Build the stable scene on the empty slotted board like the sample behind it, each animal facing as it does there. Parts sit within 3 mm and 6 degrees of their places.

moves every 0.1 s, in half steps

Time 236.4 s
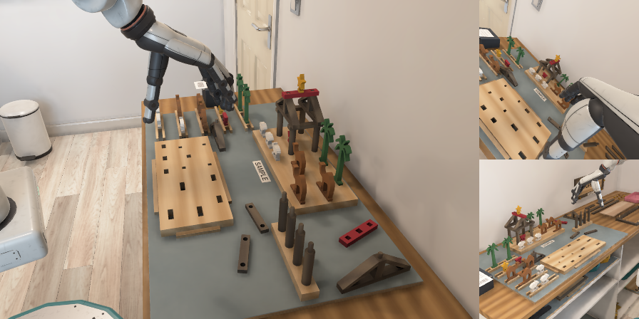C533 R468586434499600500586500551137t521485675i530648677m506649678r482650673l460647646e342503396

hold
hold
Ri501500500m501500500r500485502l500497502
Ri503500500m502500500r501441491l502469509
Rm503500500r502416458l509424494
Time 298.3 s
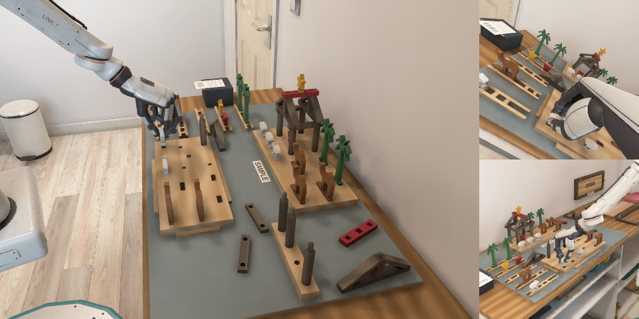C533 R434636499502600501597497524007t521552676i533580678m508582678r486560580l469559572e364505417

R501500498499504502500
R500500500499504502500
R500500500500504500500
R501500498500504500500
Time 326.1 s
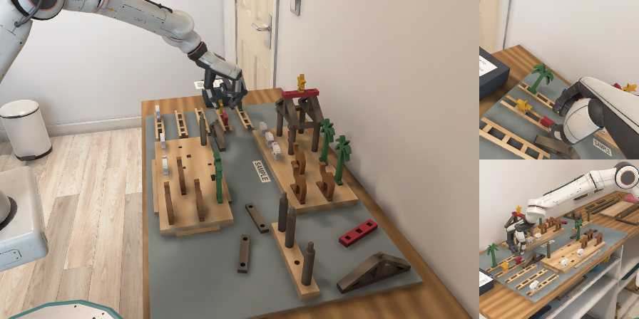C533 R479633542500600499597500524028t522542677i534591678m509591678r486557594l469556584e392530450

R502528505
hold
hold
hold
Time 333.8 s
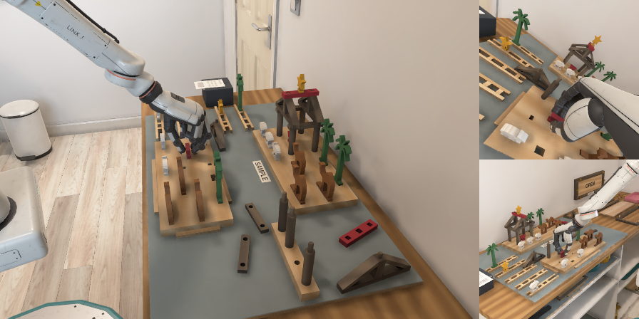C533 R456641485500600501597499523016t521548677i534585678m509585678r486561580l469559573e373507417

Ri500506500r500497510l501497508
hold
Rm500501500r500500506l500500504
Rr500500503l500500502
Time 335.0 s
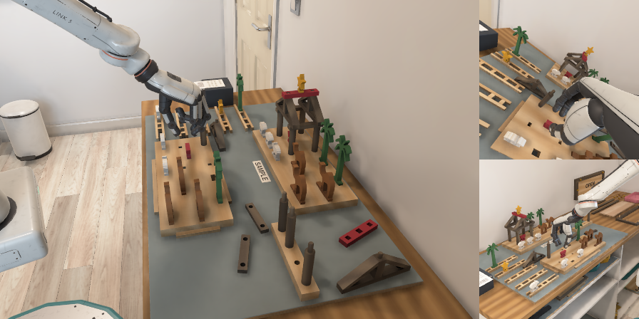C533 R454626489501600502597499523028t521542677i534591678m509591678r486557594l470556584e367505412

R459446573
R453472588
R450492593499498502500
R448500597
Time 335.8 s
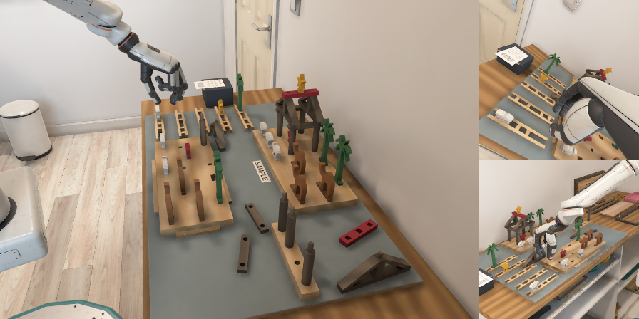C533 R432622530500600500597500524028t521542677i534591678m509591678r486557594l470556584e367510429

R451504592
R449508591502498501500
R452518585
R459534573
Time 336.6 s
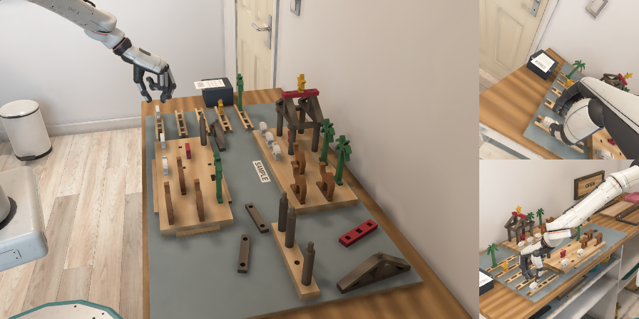C533 R418633555500600500597500524028t521542677i534591678m509591678r486557594l470556584e366522452

hold
hold
R499506497500498500500
R498518496
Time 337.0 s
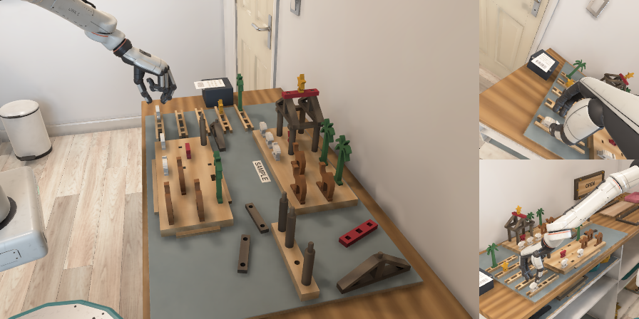C533 R418634555500600500597500525028t521542677i534591678m509591678r486557594l470556584e367522452

R498528495
R498532495t500503500i500497500m500497500
R499530497t500505500i500495500m500495500
R499520497i500495500m500495500
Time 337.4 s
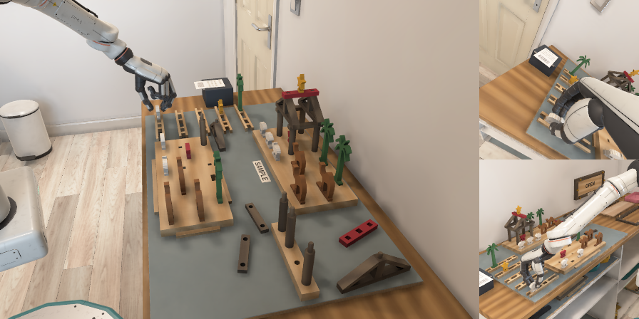C533 R418641555500600500597500525021t521546677i534588678m509587678r486557594l470556584e367524454

R499508497t500504500i500495500m500495500
Rt500504500i500495500m500495500
Rt500504500i500495500m500495500
Rt500504500i500495500m500495500
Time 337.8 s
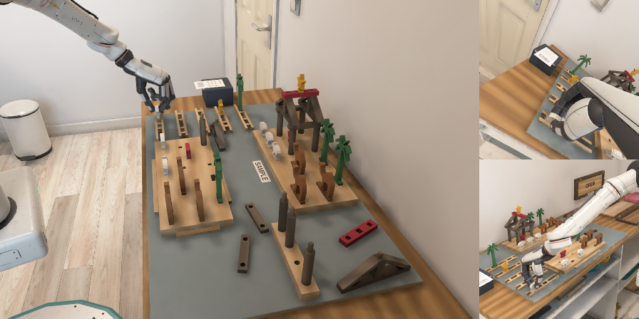C533 R418642554500600500597500525011t521550677i534582678m509582678r486557594l470556584e367525454

Rt500504500i500495500m500495500
R499494497t500503499i500498499m500499499
R499482497t501509497i499497498m500497498r500500497l500500498
R501466494t501515495i499495497m500495496r500500496l501500496
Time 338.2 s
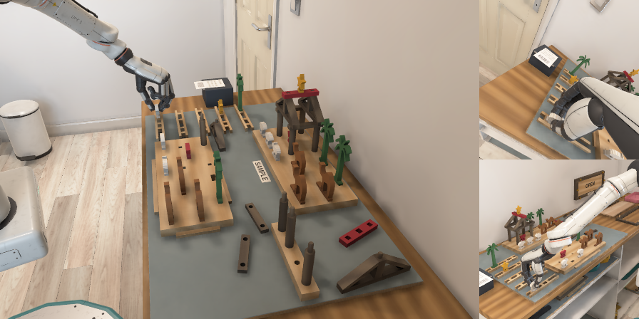C533 R418640554500600500597500525008t521551676i534581678m509581678r486557592l470556583e367524454

R506442478t502515495i498493498m499493497r500500496
R510430458r500500496l501501496
R517434434r500500496l501501496
R523448414500500500500t501513496i499492497m500493497r500500496
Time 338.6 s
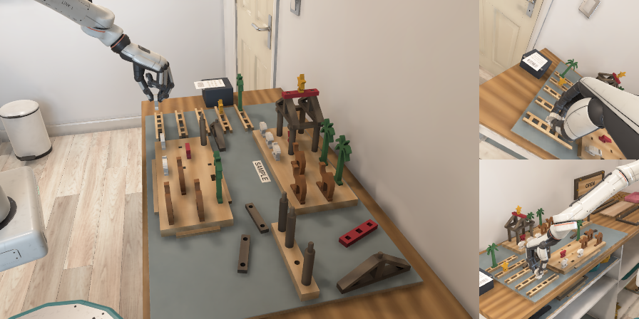C533 R421627544500600500597500525007t522552676i533581678m508580678r486557587l470557578e366516443

R526460402r500501496l500501497
R528470398498500499500r500501496l500501497
R528482398498500499500
R527488396r499501496l500501497
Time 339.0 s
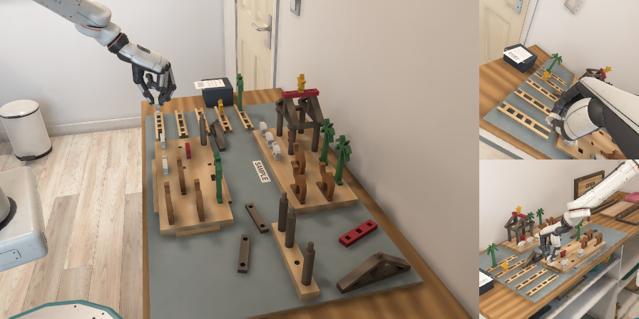C533 R427621522500600501597499525007t521552676i534580678m509581678r486558583l470558574e364508426

R529492392499500497500
R527496396
R527504396r500502499l500501499
R528512398498502499500
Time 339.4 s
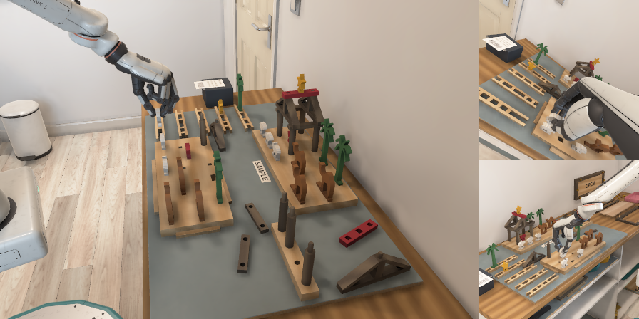C533 R434621500502600501597498525007t521552676i534580678m509581678r486559580l469559572e360504410

R527528403
R524542413r499502499
R517552438
R507556463
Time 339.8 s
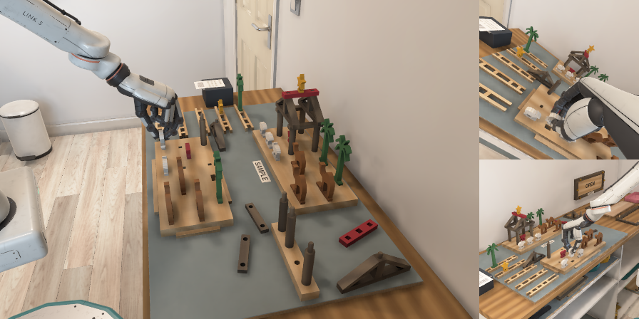C533 R438631484502600501597498525007t521552676i534580678m509581678r485561580l469560572e358503404

R503542483
R500524496
R500510500
hold
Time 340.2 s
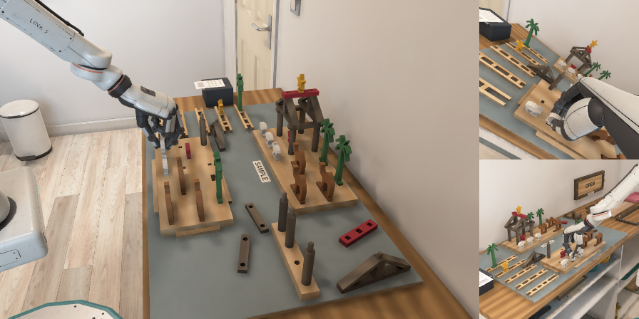C533 R439636483502600501597498525007t521552676i534580678m509581678r485561579l469560572e361503407

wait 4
R501498498
hold
hold
hold
R501500498
R501504498
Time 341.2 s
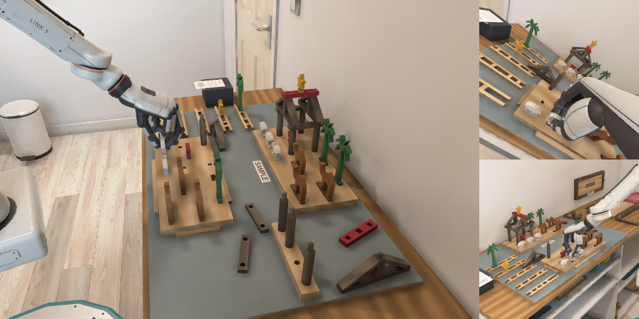C533 R439636483502600501597498525007t521552676i534580678m509581678r485561579l469560572e361503407

R501506498498502499500
R501506498
R500504500
R499504497
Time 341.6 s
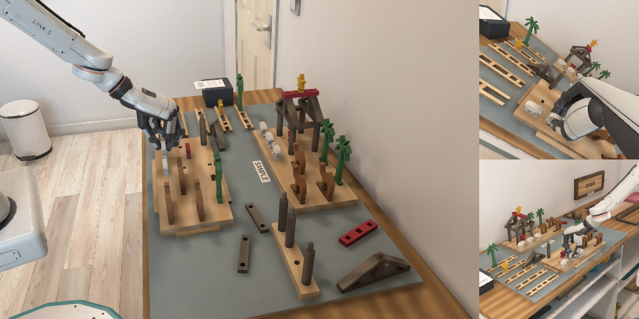C533 R439637483503600500597498524007t521552676i534580678m509581678r485561579l469560572e362504409

R499506497
R499508497
R498508499
R498508499
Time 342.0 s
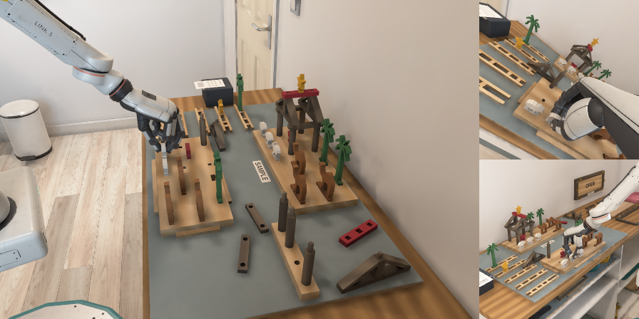C533 R439639482503600500597498524007t521552676i534580678m509581678r485561579l469560572e363504410

R501508498
hold
R499498497
hold
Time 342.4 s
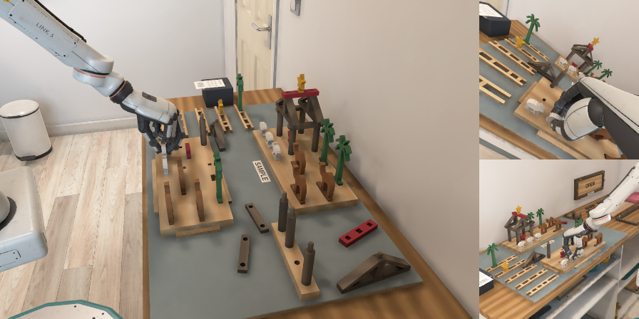C533 R439640482503600500597498524007t521552676i534580678m509581678r485561579l469560572e363504410

hold
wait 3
Rt502512497i498493498
Rt501505499i499497499m500497499
Rt500499500i500501500m500501500
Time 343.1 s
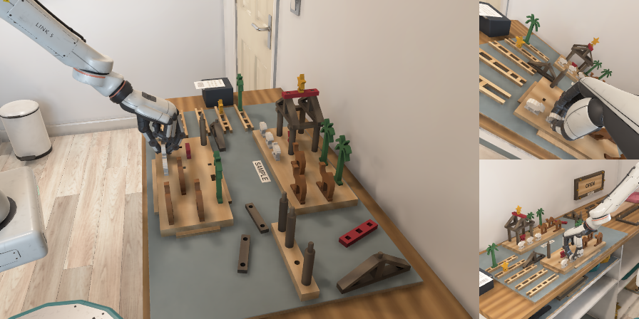C533 R439640482503600500597498524008t521551677i533581678m509581678r485561579l469560572e363504410

hold
Rt500499500i500502500m500502500
Rt500498500i500502500m500502500
Rt500496500i500504500m500504500
Rt500491500i500508500m500508500r501497504l501498505
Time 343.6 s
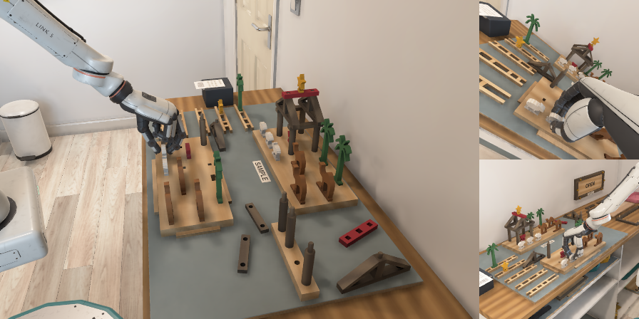C533 R439640482503600500597498524016t521548676i534585678m509585678r485561580l469559572e363504410

Rt500493500r500498505l500498504
Rr501497509l500497508
Rr500500506l500499505
Rr500499504l501500505
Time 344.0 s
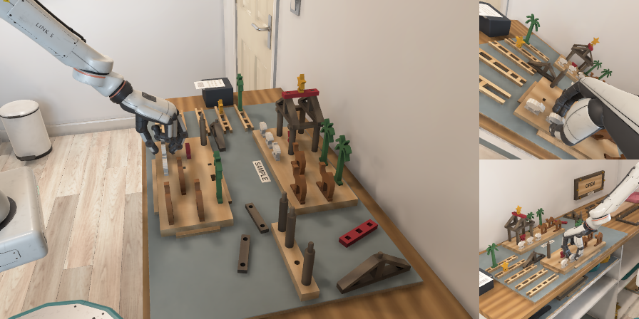C533 R439640482503600500597498524028t521542676i534591678m509591678r486558589l469556580e363504410

Rr500500503l501500502
Rr500500503l501500502
R500498500r500500503l501500502
R501488498r500500503
R502472497t500499500i500501500m500501500r500499502l500499502
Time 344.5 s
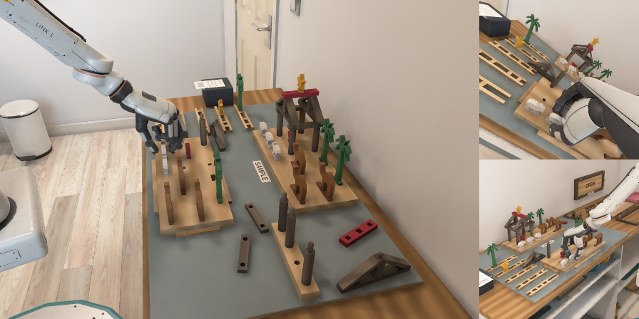C533 R439639482503600500597498524028t521542676i534591678m509591678r486558592l470557583e363504410

R509450489t500497500i500504500m500504500l500499501
R516430479
R528422463
R541424447
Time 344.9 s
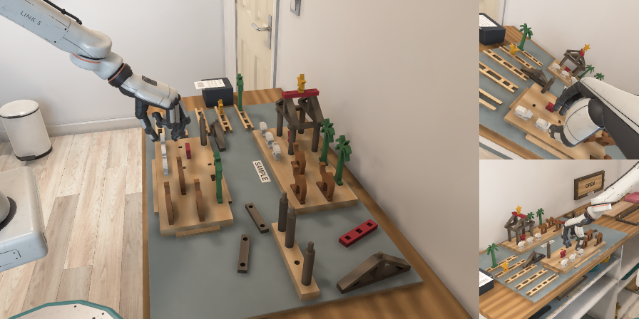C533 R442626478503600500597497524035t521539677i534594678m509595678r486557593l469556584e356503400

R552434437
R557444431
R561454424
R563462421
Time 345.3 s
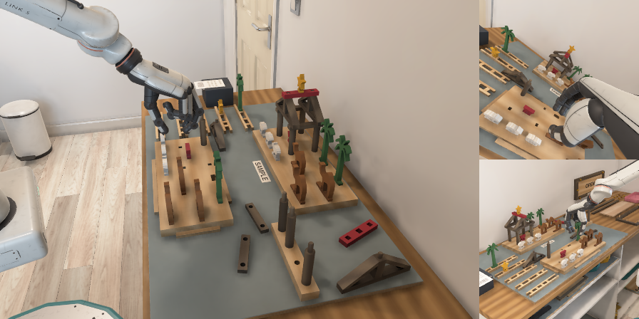C533 R454614464502600501597498524035t521539677i534595678m509595678r486557593l469556584e350503395

R564466419
R563472416
R565478417
R565482417498500499500
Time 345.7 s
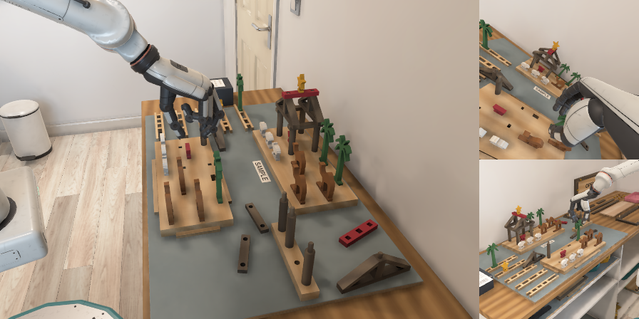C533 R469607447501600501597499524035t521539677i534595678m509595678r486557593l469556584e350503396

R566484416
R566486416498500499500
R566488416
R564492419
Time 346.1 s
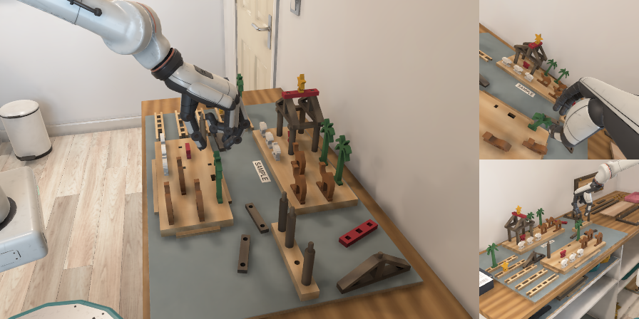C533 R484604429501600501597499524035t521539677i534595678m509595678r486557593l469556584e358503398

R564492419498500499500
R565492417
R565490417498500499500
R563492416
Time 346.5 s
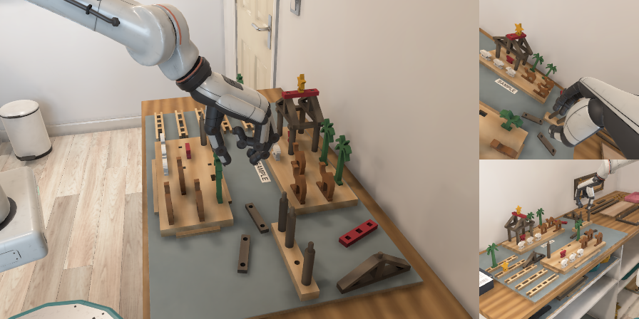C533 R498602412500600501597500525035t521539677i534595678m509595678r486557593l469556584e370504397

R566492416498500499500
R564494419
R563498421
R564502419
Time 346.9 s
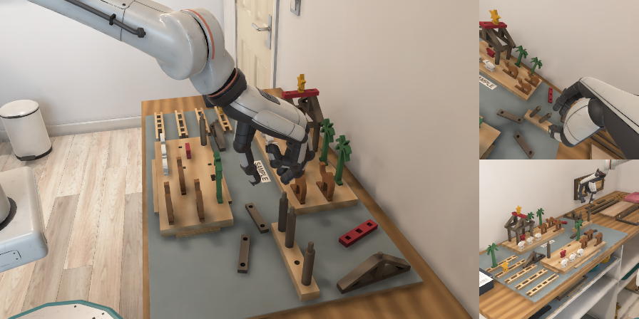C533 R513601394500600501597500525035t521539677i534595678m509595678r486557593l469556584e384508393

R564512419498500499500
R562524423
R551540434
R537552450
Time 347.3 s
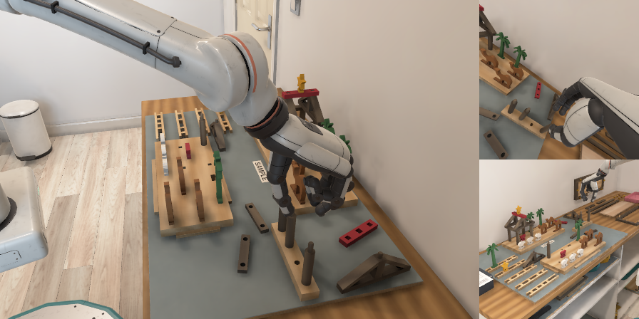C533 R527607377499600501597501526035t521539677i534595678m509595678r486557593l469556584e399516386

R520552472
R508540491
R500522500
hold
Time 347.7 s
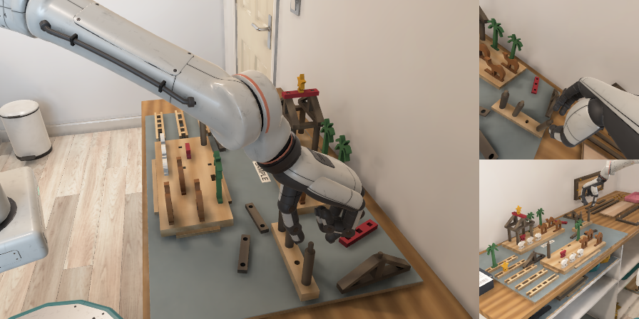C533 R530616373500600501597500526035t521539677i534595678m509595678r486557593l469556584e404520384

R496498502500500500500
hold
hold
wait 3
R496496502
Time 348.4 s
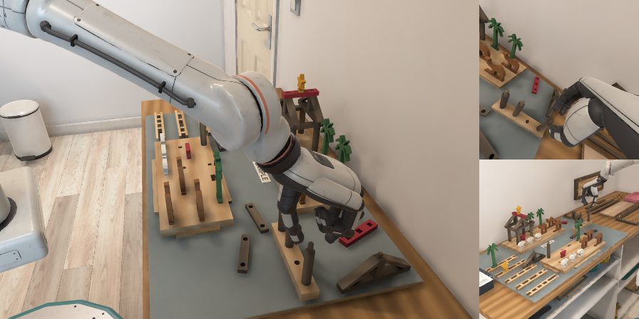C533 R530616373500600501597500526035t521539677i534595678m509595678r486557593l469556584e404520384

R494496503
hold
R497498501
hold
R497504501
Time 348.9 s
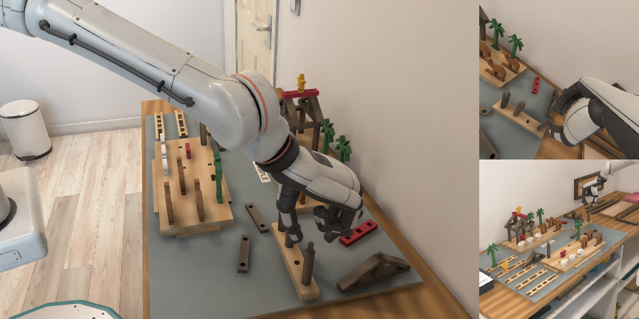C533 R530616373500600501597500526035t521539677i534595678m509595678r486557593l469556584e404520384

R498518499500502500500
R497536498
R498550499
R497554501t500504500i500496500m500495500
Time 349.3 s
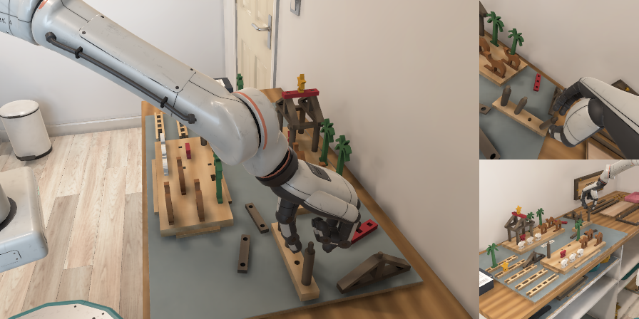C533 R530623373499600501597501525035t521539677i534595678m509595678r486557593l469556584e406521383

R497548501t500506500i500495500m500494500
R497532501i500495500m500494500
R497514501t500504500i500495500m500494500
Rt500504500i500495500m500494500
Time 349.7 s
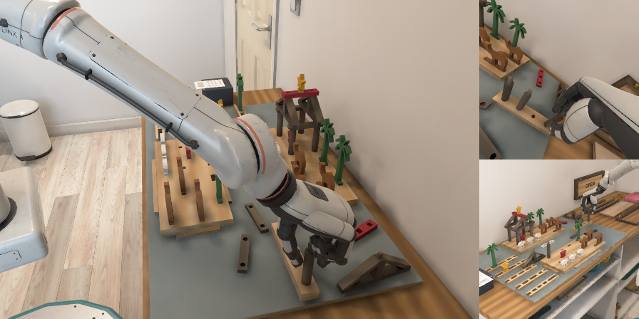C533 R530631373499600501597501525023t521545677i534589678m509588678r486557593l469556584e409523383

Rt500504500i500494500m500494500
R496498500t500504500i500494500m500494500
Rt500504500i500494500m500494500
R497492501t500499500i500494500m500499499
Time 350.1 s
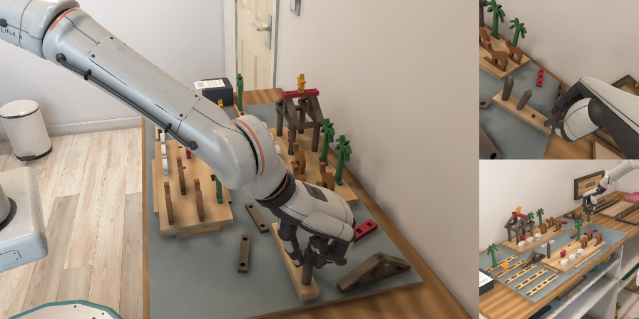C533 R530632373499600501597500525012t521548677i534582678m509581679r486557593l469556584e408523383

R499476502t500499500i500494500
R495456504t500506498i499498499m500496498
R490430510t501512497i499498498m499494498r500500496l501500497
R480414523t501511498m499495499l501501496
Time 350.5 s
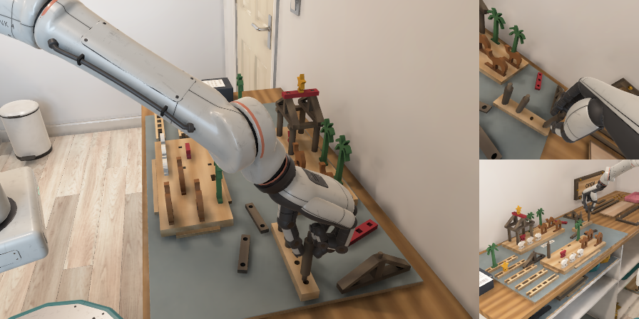C533 R529623374500600501597500525011t521548677i534580678m509580678r486557593l470556584e405520384

R468408540498500499500t501510498i499497499r500500496
R455414555t501510498i499495499m500494498r500500496l501501496
R447424566500500500500t501511497i499494498m500493497r500500496
R442436575t501512496r500501496l501501497
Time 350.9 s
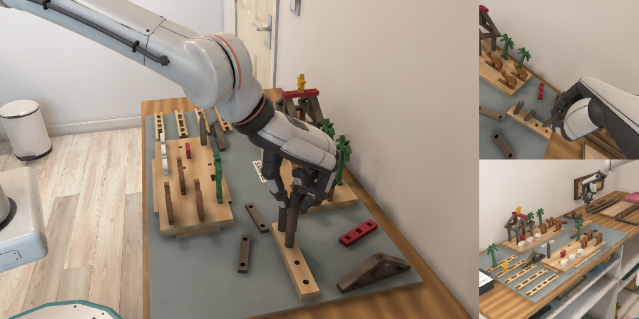C533 R520605385501600500597499524009t522550677i534580678m509580678r486557587l470557578e391511390

R439450580m500493497r500501496l500501497
R435458583r499501496l500501497
R432464588r499501496l500501497
R433468586r499501497l500501497
